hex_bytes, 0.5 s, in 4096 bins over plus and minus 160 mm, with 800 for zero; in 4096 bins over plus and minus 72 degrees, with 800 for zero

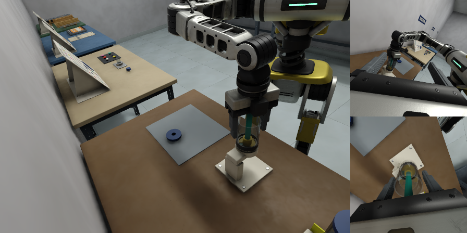R 137 381 397, 0 100 0, 98 0 21, 70. L 392 160 360, -91 7 40, 39 -13 91, 110. Base. Camera 545, -9 61 79, 99 15 0

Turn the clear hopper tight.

8008008008007FF8B1930800800800800800800000800800800
